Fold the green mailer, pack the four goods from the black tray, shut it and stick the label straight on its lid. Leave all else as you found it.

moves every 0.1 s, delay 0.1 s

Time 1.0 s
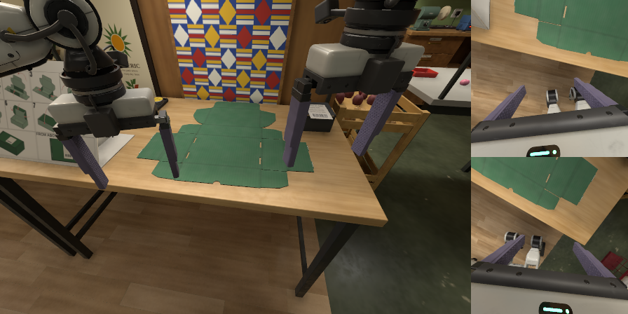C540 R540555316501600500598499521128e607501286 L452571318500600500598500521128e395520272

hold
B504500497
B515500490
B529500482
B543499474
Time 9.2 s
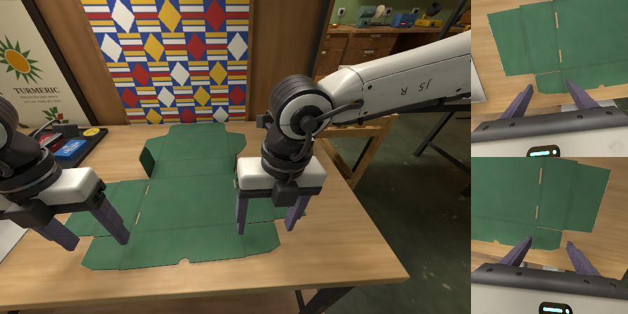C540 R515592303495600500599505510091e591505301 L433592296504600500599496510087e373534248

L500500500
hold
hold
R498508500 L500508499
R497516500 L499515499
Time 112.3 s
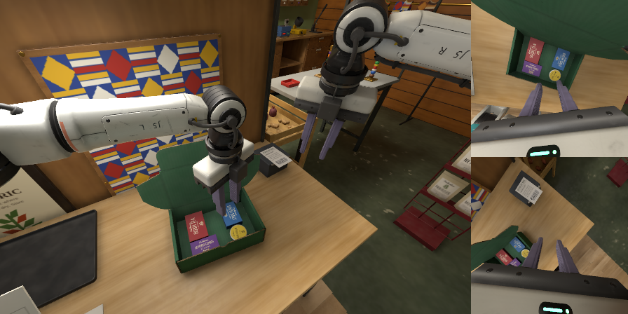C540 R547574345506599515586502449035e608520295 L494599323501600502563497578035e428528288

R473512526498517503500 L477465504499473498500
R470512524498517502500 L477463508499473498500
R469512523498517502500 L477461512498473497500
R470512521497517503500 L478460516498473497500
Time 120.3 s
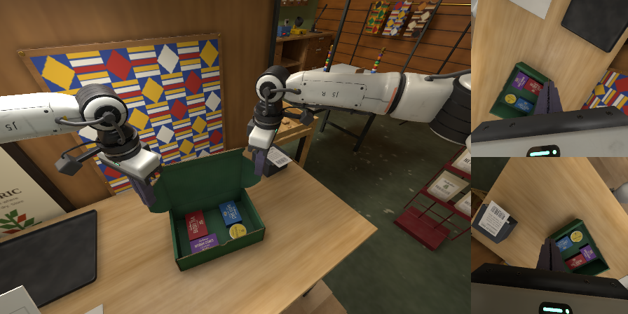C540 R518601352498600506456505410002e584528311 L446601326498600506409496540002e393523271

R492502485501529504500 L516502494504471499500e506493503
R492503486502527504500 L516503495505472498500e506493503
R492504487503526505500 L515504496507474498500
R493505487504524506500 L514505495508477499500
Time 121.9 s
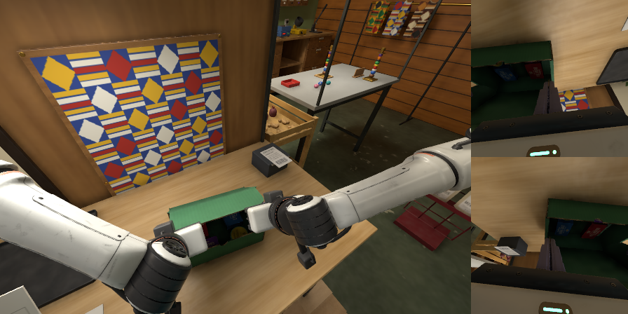C540 R513616333477574563405496469002e599542304 L461616314477575562408503462002e413526283

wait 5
R499501500
R499501501
hold
L500501500
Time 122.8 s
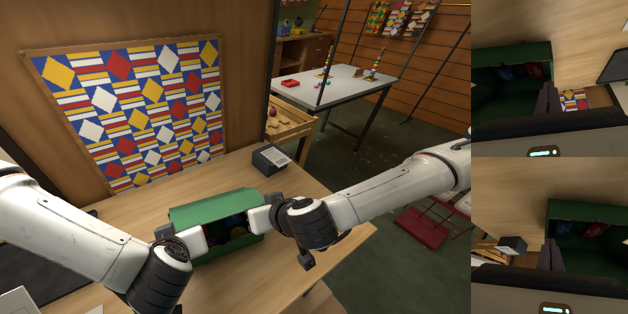C540 R513616333477574563405497469002e599542305 L461616314477574563408503462002e414526284

hold
hold
R500501500499500500516
hold
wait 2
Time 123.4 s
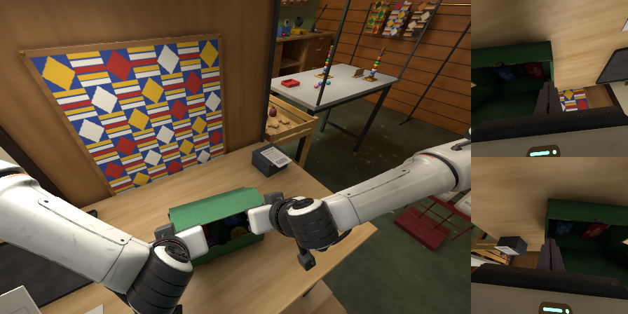C540 R513616333476574563405496469002e599542304 L461616314477574563408503462002e414526284

hold
hold
R502501495496500498500
R506503486490498494500
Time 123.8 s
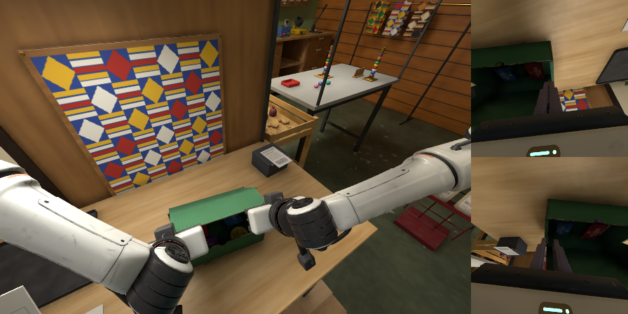C540 R513617333476574563405496469018e599542304 L461616314476574563408503462002e414526284

R509505480485496492500
R510506479483496492500
R517502488484497493500
R529494502486499494500
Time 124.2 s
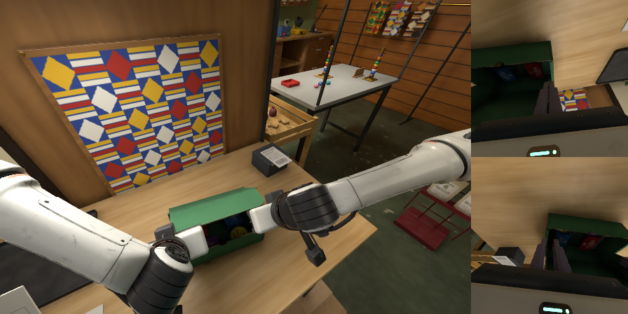C540 R517619326482587546406500465018e600537304 L461616314476574563408503462002e414526284

R535488511488498494508e526481481
R531484512489494494500
R521482510490488494516
R512479507492481494500
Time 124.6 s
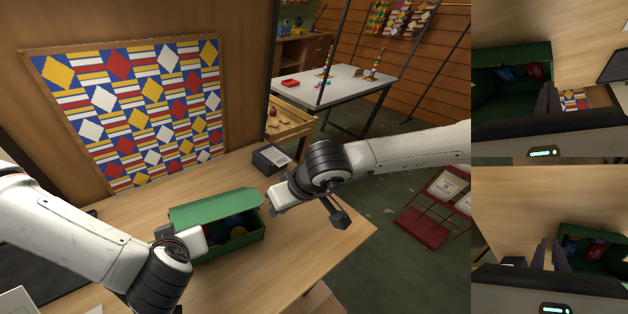C540 R530614329489595528408501460021e609529297 L461616314476574563408503462002e414526284

R506478504493477494507
R503477504494475494500
R502477504494474493508
R501477503494473493500
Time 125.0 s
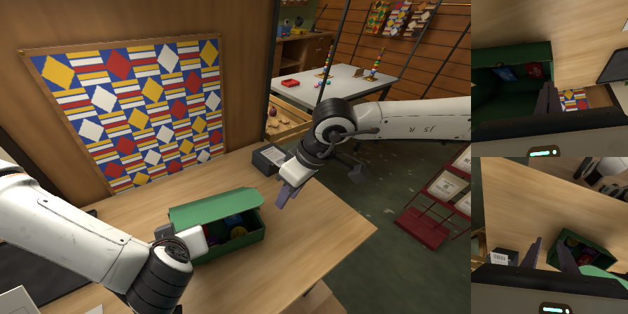C540 R534604331491599514426502433041e610525296 L461616314476574563408503462002e414526284

R500478503494473494506e486487508
R498479504493474495500
R494482503492475496507
R488486503490475497500
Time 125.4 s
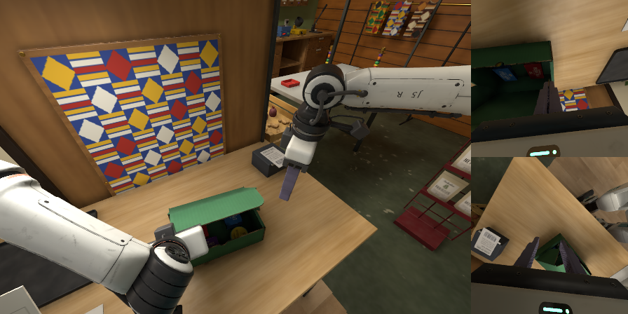C540 R534594333497600501459500409055e603520299 L461616314476574563408503462002e414526284

R483490503488476498507
R479492502487476499500
R477493502487476500506
R477493502487477500500
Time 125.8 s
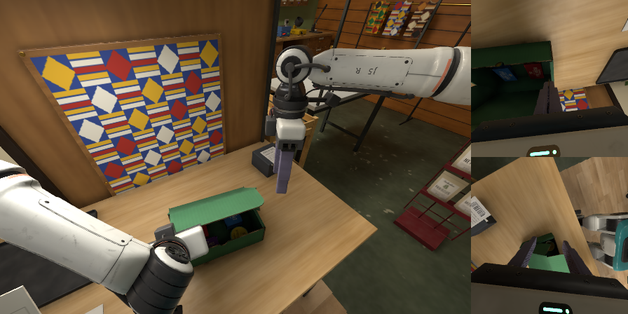C540 R527589334503599483495483402069e590520307 L461616314476574563408503462002e415526284

R475494501487478500500
R472496498489481500500
R468500493492486499500
R463504487495492499500
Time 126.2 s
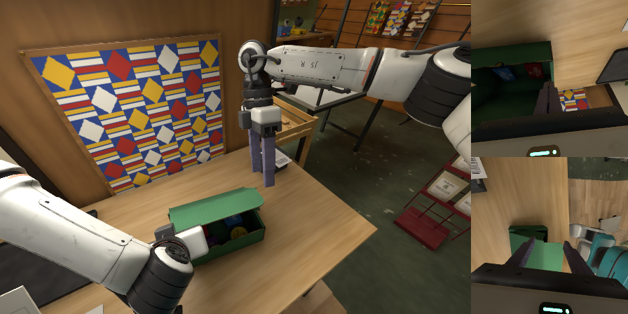C540 R515586334511593466526464410075e569522313 L461616314476574563408503462002e415526284

R461508484497496499500
R463511482498499500500e470504499
R469514483
R477517485
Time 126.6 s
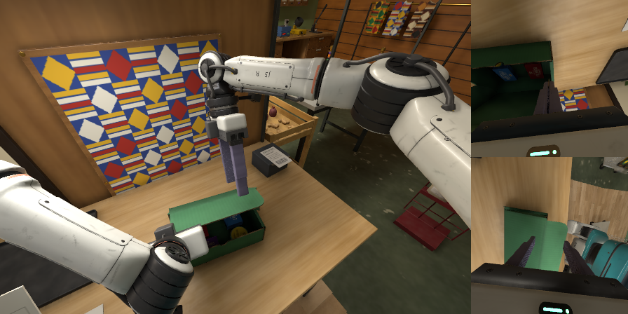C540 R499589327515591461533458416075e553525314 L461616314476574563408503462002e415526284

R485515489 L500500500500500499516
R493508495
R499501499500500500500
R500500500
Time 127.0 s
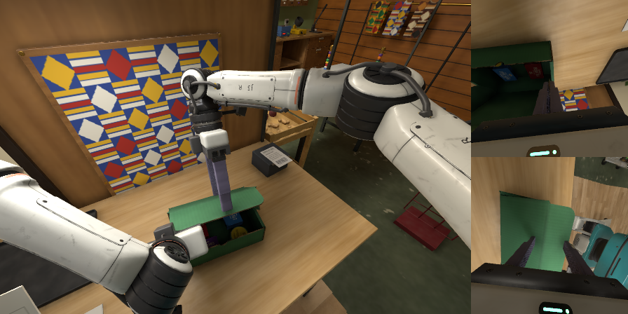C540 R492595322515591461533458415075e548527314 L461616314477574563408503462014e414526284

L502502495496501499500
L505505485488501497500
L507506478484501496500
R500500500 L509506476483502495500
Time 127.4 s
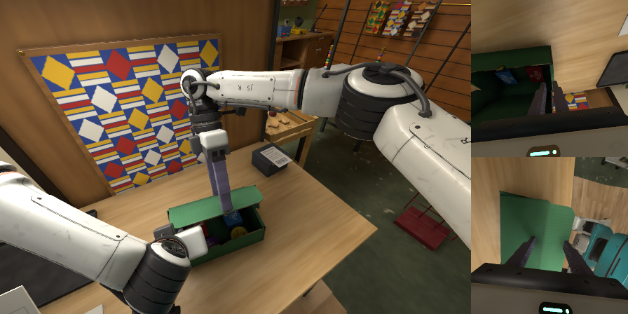C540 R492595322515591461533458415075e548527314 L462617311479580557407502462018e412526283

L497502478483502495500
L475493482485501495500e458486473
L463488489487500494492e449484462
L463487499489501492500
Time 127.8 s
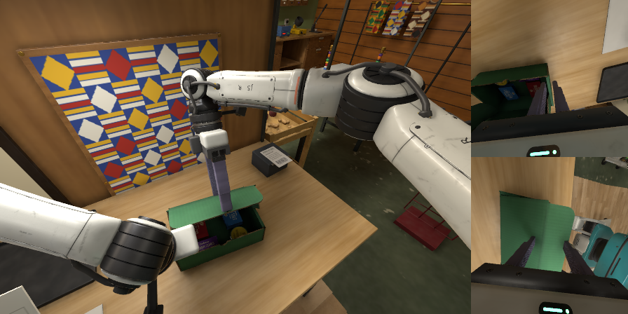C540 R492595322515591461533458415075e548527314 L459617301486592536407500464018e400523276

L467488514491502490489
L471488529493502488500
L475489539495502487491
L479492543496503486500
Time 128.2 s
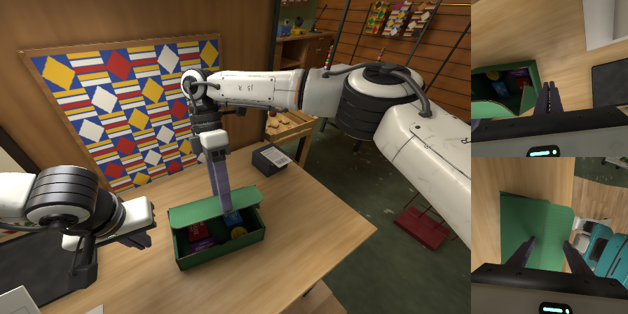C540 R492595322515591461533458415075e548527314 L445612307501597523407509466003e381521258

L488496544496503487500
L500502543497503487500
L513509543497503488500
L522514544497502488500
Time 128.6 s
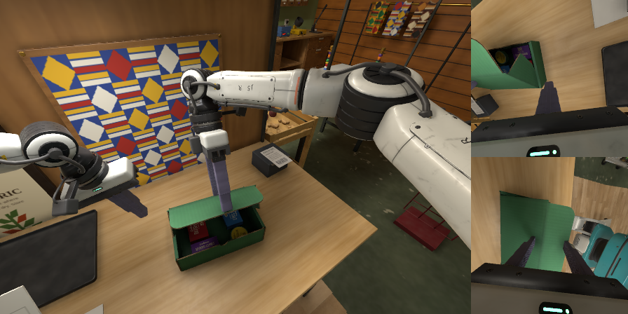C540 R492595322515591461533458415075e548527314 L440610326523596516409527468000e380527257

L528517542497502489500
L531519539498502489500
L535522533498502490500
L539525526499501492500
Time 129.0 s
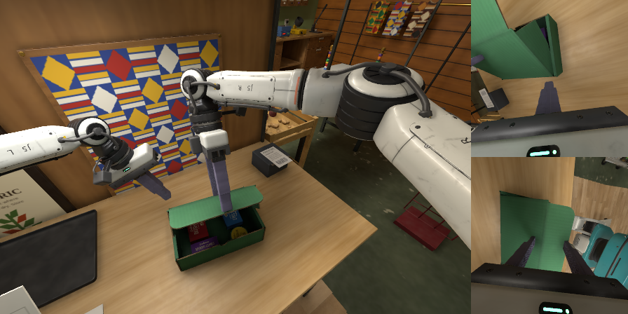C540 R492595322515591461533458415075e548527314 L451617345540591509414541469000e392539272

L540526519499501494500
L539525513499501495500
L532520508500501496500
L520513504500500498500
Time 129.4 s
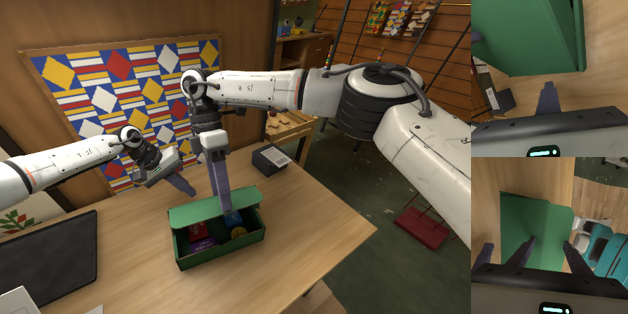C540 R492595322515591461533458415075e548527314 L467627354551586506419550469000e409550281

L509506502500500499500
L503502501
hold
hold
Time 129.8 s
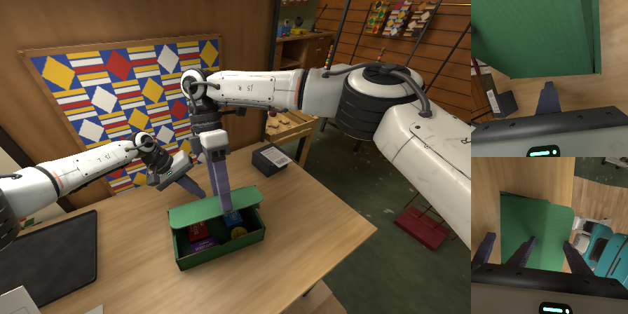C540 R492595322515591461533458415075e548527314 L473631355553585505420551469000e414554283

L504502497
R500501500501500500500 L509505495
R501506499507501503500 L510506494500501500500
R501512498514501505500 L509505494
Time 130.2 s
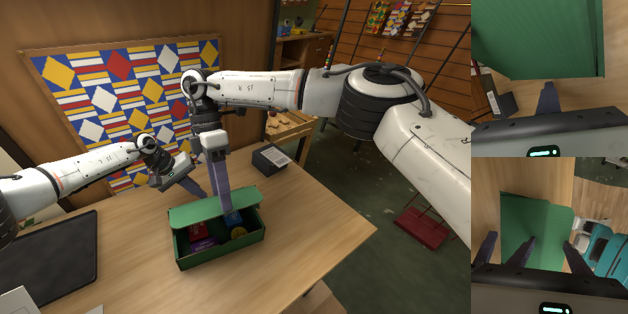C540 R492595322515591461533458415075e548527314 L475632354552585505420551469000e414554283

R502514498517501506500 L506503496
R501514498516500506500
R501516500515500506500
R500518502514500506500
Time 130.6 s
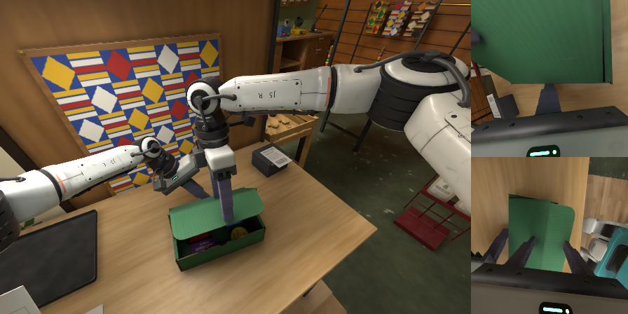C540 R492600321507598483535482408075e560524314 L477633353552585505420551470000e414554283

R499518505512500505500
R497520507509500504500
R497521510506500502500
R496521511504500501500
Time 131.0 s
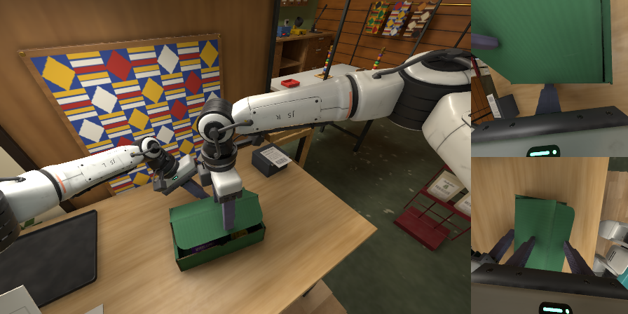C540 R492608322499600501535501406075e565524314 L477633353552585505420551470000e414554283

R497520510504500501500
R498518508504500501500
R499513506503500501500
R499508505
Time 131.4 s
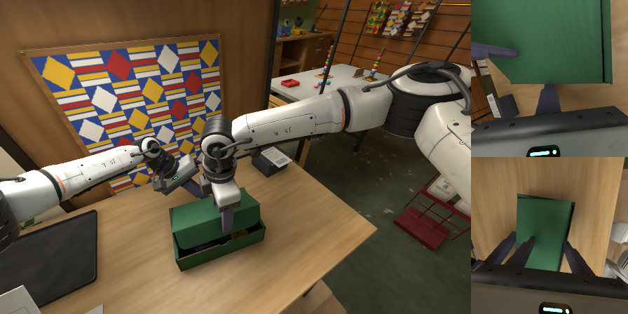C540 R491616325498600506535507407075e564527315 L477633353552585505420551470000e414554283

R500506504
hold
R500503502
hold
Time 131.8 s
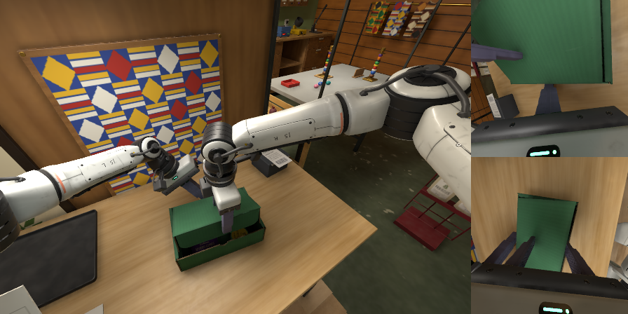C540 R490617326497600508535509407075e564528315 L477633353552585506420551470000e414554283

R501503502501501500507
R501506499505501502500
R502509497508500503518
R502509496506500502500
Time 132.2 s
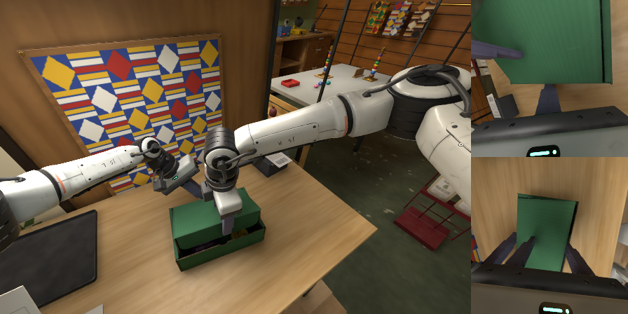C540 R491619325495599513534514407081e565528314 L477633353552585505420551470000e414554282

R501506498503501501512e499499500
R501506499498500499500e497499500
R501504501495500498511
R501505501492500497500
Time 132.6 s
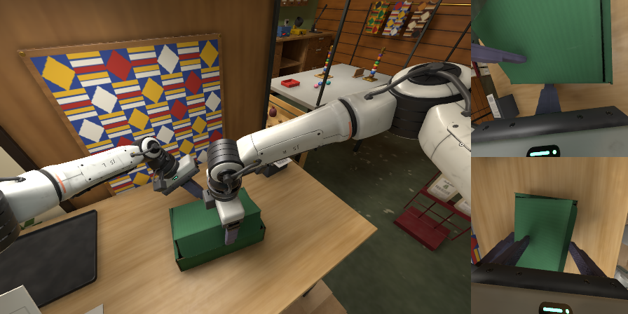C540 R491621324494599515534516407114e566527314 L477633353552585505420551470000e414554283

R500504501492500497500
R500506500491500496500
R500507500491500496500
R500510500494500498500
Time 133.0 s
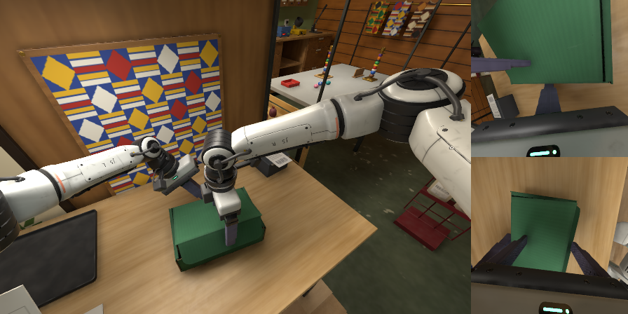C540 R491621325499600504535504406116e563529315 L477633353552585505420551470000e414554283

R501513499
R501513499
R501513500
hold
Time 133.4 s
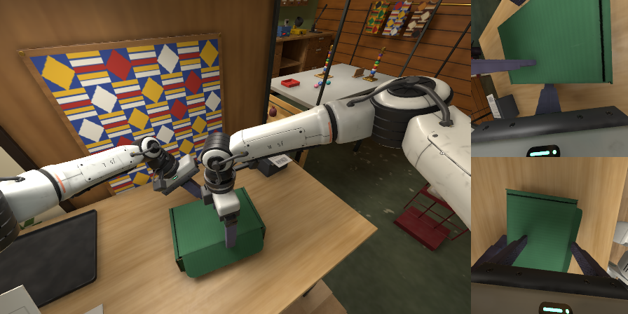C540 R491625324499600501535502406115e562532315 L477633353552585505420551470000e414554283

hold
R501508500
hold
hold
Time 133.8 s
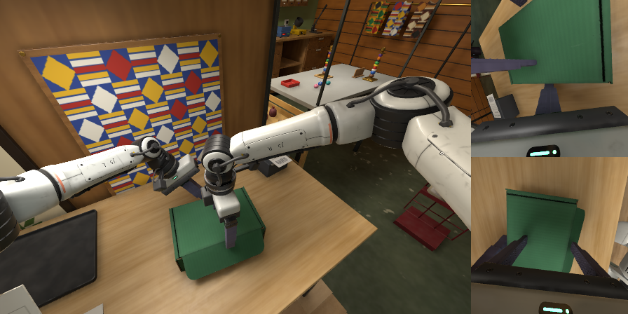C540 R491625324499600503535503406115e562532315 L477633353552585505420551470000e414554283

R501496498497500499497
R502484496498500499490
R502474495500500500500
R502470494503500501464
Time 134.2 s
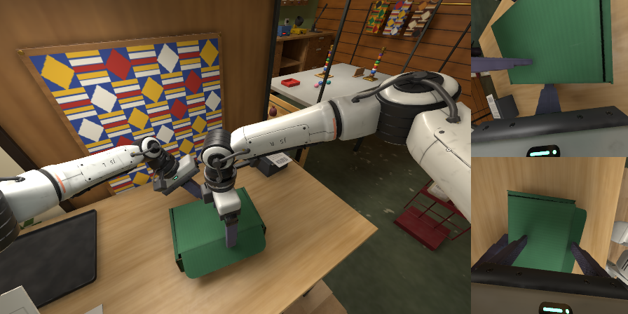C540 R492621323500600502534502406110e563530315 L477633352553585505420551470000e414554282

R503471494505500502500
R503472493505500502491
R503475493505500502500
R502479494504499501500
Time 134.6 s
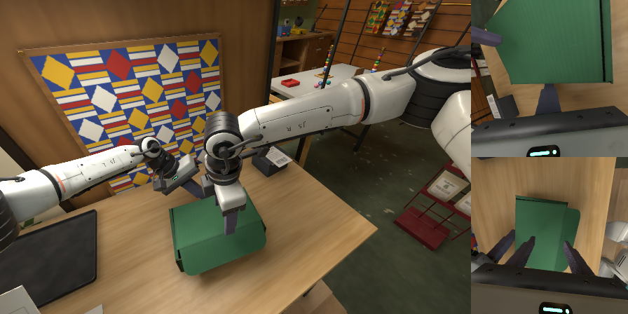C540 R493608320496599510534510407075e568522313 L477633352553585505420551470000e414554282

R501486496503499501500
R501492498e501492498
hold
R500500499
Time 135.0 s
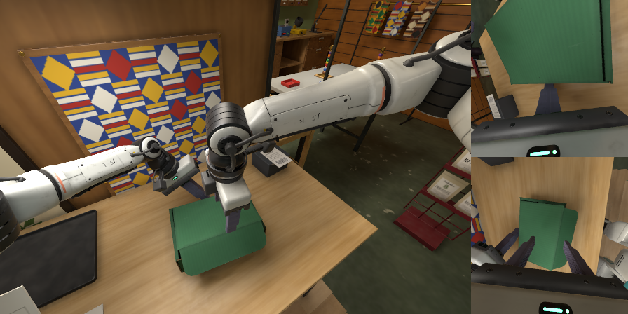C540 R493603319495599514535515407075e570518312 L477633352553585505420551470000e414554282

hold
hold
R502505495507500502535
R505510489514500505500
R507515483517500506500
